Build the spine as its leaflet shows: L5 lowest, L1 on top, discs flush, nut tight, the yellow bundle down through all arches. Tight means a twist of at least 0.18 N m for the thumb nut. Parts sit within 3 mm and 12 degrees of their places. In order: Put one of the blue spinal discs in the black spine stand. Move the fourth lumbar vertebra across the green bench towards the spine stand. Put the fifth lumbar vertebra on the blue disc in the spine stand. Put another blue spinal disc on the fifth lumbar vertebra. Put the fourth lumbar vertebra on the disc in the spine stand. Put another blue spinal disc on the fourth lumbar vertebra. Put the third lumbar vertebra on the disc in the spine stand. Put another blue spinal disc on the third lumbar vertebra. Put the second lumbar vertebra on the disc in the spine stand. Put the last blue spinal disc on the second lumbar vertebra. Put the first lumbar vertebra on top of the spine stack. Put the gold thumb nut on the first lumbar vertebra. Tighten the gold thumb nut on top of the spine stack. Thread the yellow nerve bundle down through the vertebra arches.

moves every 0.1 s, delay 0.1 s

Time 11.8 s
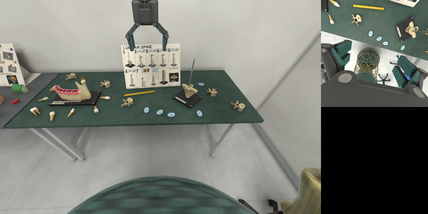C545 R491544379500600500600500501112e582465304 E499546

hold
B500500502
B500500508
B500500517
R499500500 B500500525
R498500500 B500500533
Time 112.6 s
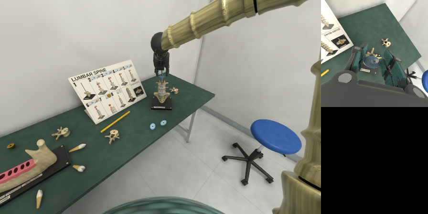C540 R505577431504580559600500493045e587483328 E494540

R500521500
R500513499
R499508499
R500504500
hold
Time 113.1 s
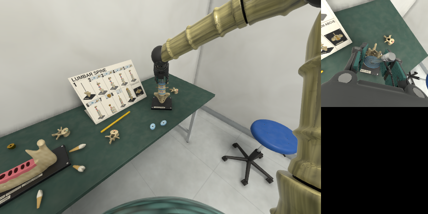C540 R505590431504580559600500493045e585486331 E494540

hold
R500500500500500500521
hold
R500500500
hold
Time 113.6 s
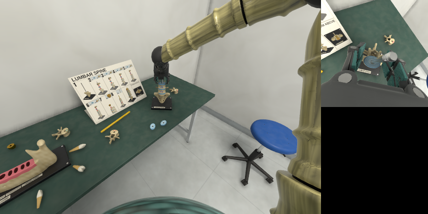C540 R505590431504580559600500493065e585486331 E494540

hold
hold
R499496492
R498492482e505492489
R497485467e508486481
R495481457500499500500e510481475
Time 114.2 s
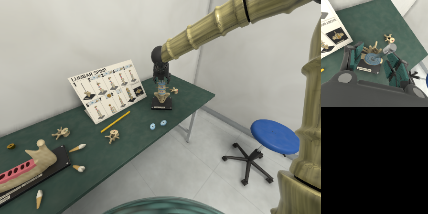C540 R505589427504580559600500493066e586484329 E494540

R487482453499494500500e509483477
R477487454496490500500e508489484
R468494461494486500500e505497494
R462499467494483499500e502504504
R459502469493481499500e499508510
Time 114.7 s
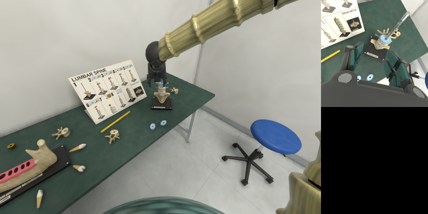C540 R498582406498582557600500504066e590477319 E494540

R458503471493481499500e496509513
R458504473493481499500e493511516
R457505474494481498500e490513519
R456506475494481498500e487515522
R456507476494480498500e483516523
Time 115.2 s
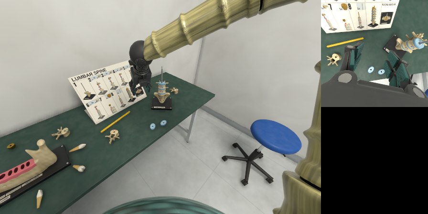C540 R474583389482589543592499540066e586481326 E494540

R456509478494480497500e479518524
R455510480494481497500e475520525
R455511481495481497500e471521525
R458511483496482497500e472521524
R474507489497489498500e485522521
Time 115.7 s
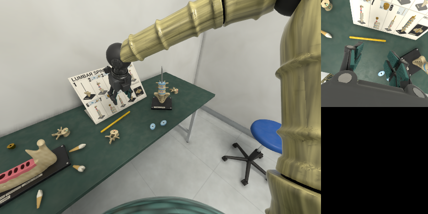C540 R450588377476594526572500570066e573490338 E494540

R491503496e501523518
Re510524516
Re511524516
Re509524516
Re508524515
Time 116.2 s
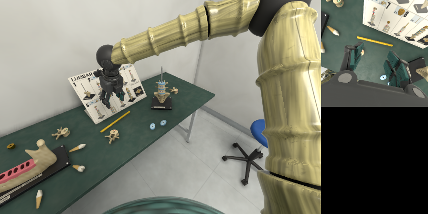C540 R443590375475595521565500576066e572502348 E494540

R495502499500498499504e501524515
R477507493498491497500e480521515
R460513487497484496500e461518514
R452516486497482495500e452518513
R453516488497482495500e450520512
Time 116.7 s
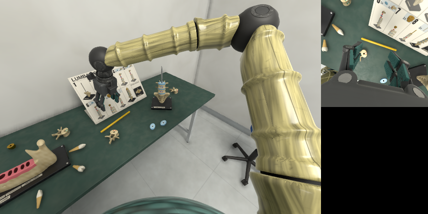C540 R434593372477596515554500584070e566514356 E494540

R454516489498481495500e448521509
R453518490498481495500e447522506
R452519491498482494500e444523503
R452519492499482494500e443523500
R451520493500482495500e442523496
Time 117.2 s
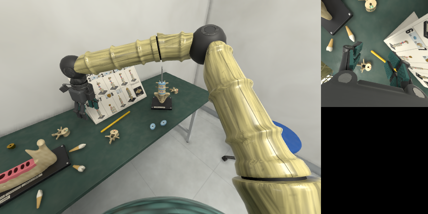C540 R409602366484599503522500598070e537526361 E494540

R451522495500482495500e441524492
R451523497501482495500e441532491
R452523498501482495500e442535488
R457522499502484495500e446529484
R464518500502487496500e454520482
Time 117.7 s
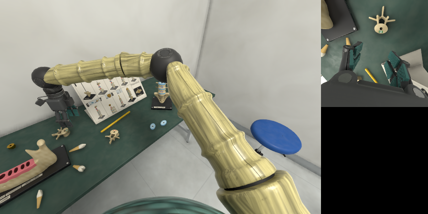C540 R382614364495600498487501599070e504542357 E494540

R475512500502491498500e468513486
R486507501502495499500e482509492
R495503502e493504497
Re499499499
R500499500
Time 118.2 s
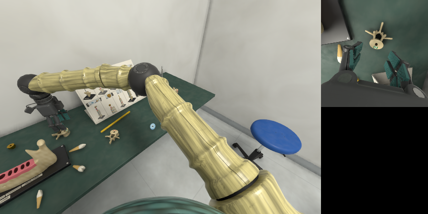C540 R370620364501600500472500596070e489549350 E494540

hold
hold
hold
R501500501
hold
hold
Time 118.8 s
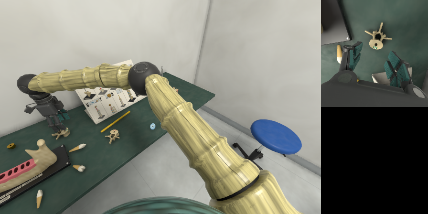C540 R370620364500600500473500596070e489549350 E494540

hold
R500507499500499500500
R500514499
R499519500500499500500
R499519500500499500500
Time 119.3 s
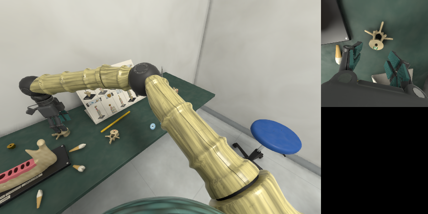C540 R370623364500600500472500596070e489550351 E494540

R499518500500499500500e499513502
R500516500
R500514500
R500510500500500500460
R500506500500500500460
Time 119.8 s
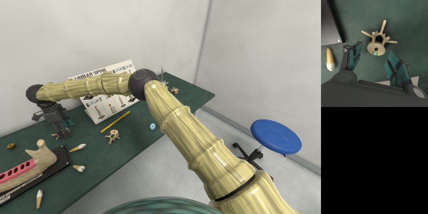C540 R370632364500600500471500596070e488555351 E494540

R500503500500500500460
R500501500500500500460
R500501499500500500490
R500501500500500500490
R500501500500500500490
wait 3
R500492500
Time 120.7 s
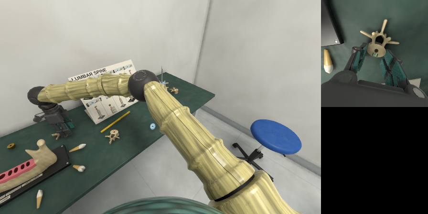C540 R370634364500600500471500596045e488556351 E494540

R501482500500501500500
R503466500500503500500e506484500
R505454500500505500500e508479500
R509450500500507500500
R513449499500508500500
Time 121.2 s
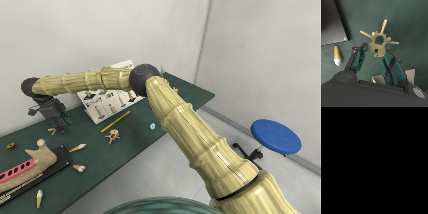C540 R371624364500600500474500597045e490549351 E494540

R519450499500510500500e521469502
R525452499499512500500e526471504
R531457500499513500500e531472506
R535460499499515499500e534471505
R539465499499516499500e538472505
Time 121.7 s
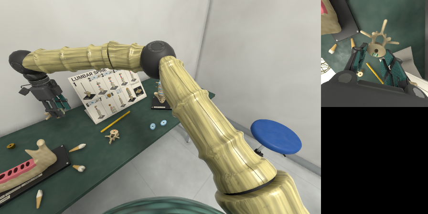C540 R382595364499600501495499600045e503532352 E494540

R543468498499517499500e542473504
R546472499499517499500e545475504
R547474499499517500500e546475502
R547475499500518500500e547476500
R548476498499518499500e546478498
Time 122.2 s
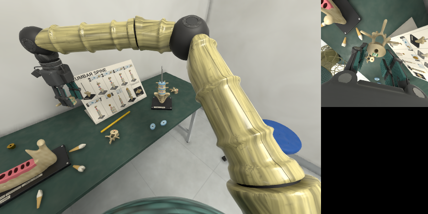C540 R403580363499600500523500597045e526517354 E494540

R548476498499518499500e546478496
R548476499499518499500e546479494
R548476499499518499500e546480491
R548475500499518499500e546482489
R549476502500518499500e546483488
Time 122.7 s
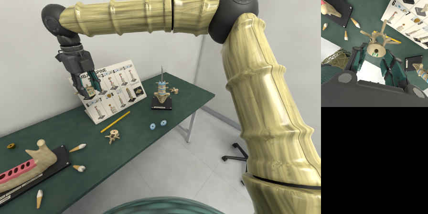C540 R428567362499600500554500584045e552505351 E494540

R549478505499518499500e545485487
R548479509499518499500e544487487
R548480513499519499500e542490487
R547482518500519499500e540493487
R546485523500518499500e537496487
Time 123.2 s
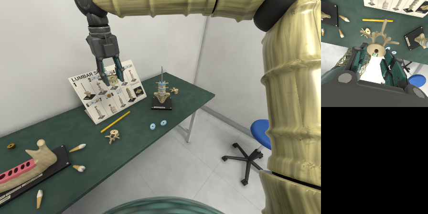C540 R457553365500600500581500559045e576498344 E494540

R544488528500517499500e533499489
R541490532500516500500e529500491
R538492536500515500500e523502494
R535495539500515499500e517504497
R532498543500514499500e512506501
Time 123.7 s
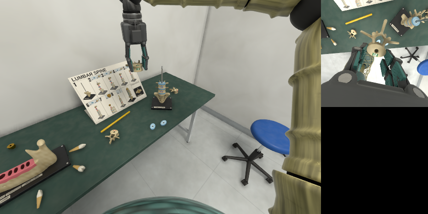C540 R480546380499600500595501531045e593497339 E494540

R528501545500512499500e507507503
R525502547501511499500e503508505
R523504548501510499500e499509507
R521505549501509500500e496510509
R519507549501509500500e493510510
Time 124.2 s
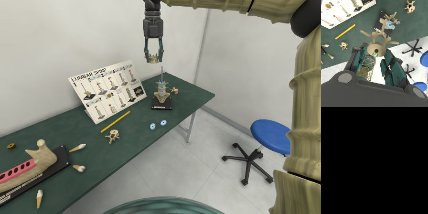C540 R494546402500600499599500510045e597501341 E494540

R517506545501508500500e491509510
R514505538501507499500e491508509
R510504526501505499500
R506502516
R502500508501501500500
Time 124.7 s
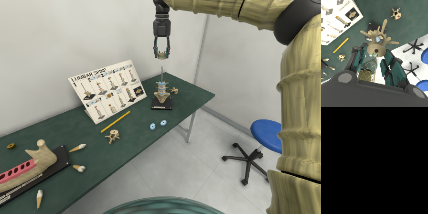C540 R505549426500600499600500495045e593506346 E494540

R500500502
hold
hold
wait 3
R498499499
hold
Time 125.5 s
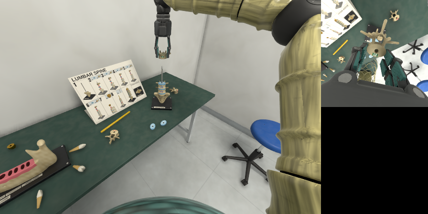C540 R505549428500600500600500494045e592506346 E494540

hold
R500500500
hold
R500504498
R499510495
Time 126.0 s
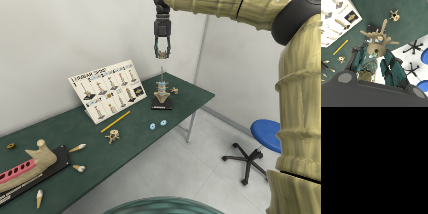C540 R505550428500600500600500494045e592506346 E494540

R498515493
R498518492e508507501
R499518493e507508503
R499515497
R499512499
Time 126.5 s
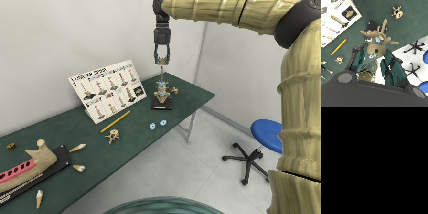C540 R504558425500600500600500494045e595509346 E494540

R499513499
R500521499
R500532500e505512506
R500539500e506516508
R500542500e505517508
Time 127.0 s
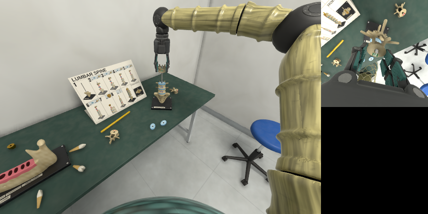C540 R504568425500600500600500494045e597512348 E494540

R499536499e504514506
R499526499e502510505
R499517500e502506503
R500512500e501505502
R500507500
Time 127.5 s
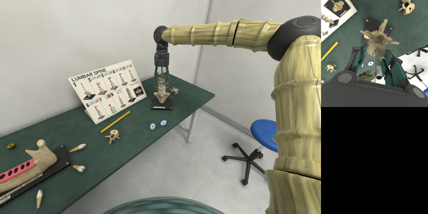C540 R504586425500600500600500494045e599519351 E494540

hold
hold
R500501500500500500522
hold
hold
hold
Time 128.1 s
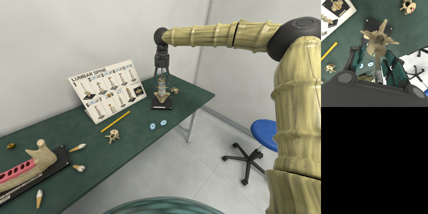C540 R504587425500600500600500494062e599519351 E494540

hold
hold
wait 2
R499496492
R498491482
R498485467e512488489
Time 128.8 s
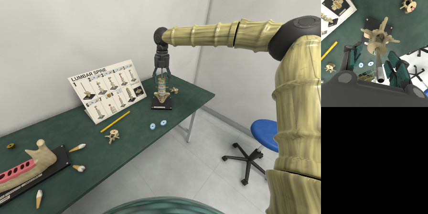C540 R504586422500600500600500494068e600519350 E494540

R497482457501499500500e517486485
R498492457504494500500e519489485
R499505464507489500500e520494487
R500517475509485500500e519501491
R501522484510484501500e519507494
